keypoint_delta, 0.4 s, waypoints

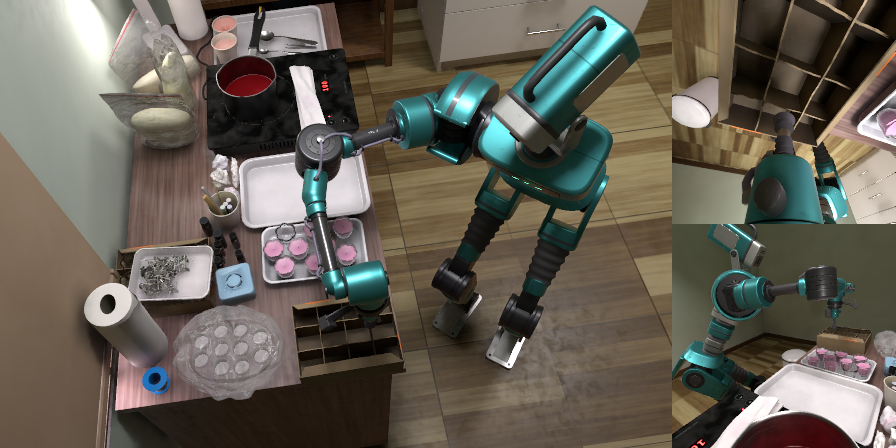R 3 1142 484, 1 100 0, -66 1 75, 40. Camera 1221, -5 84 54, 100 6 0

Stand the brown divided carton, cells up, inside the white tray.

R476531494473499530526499470
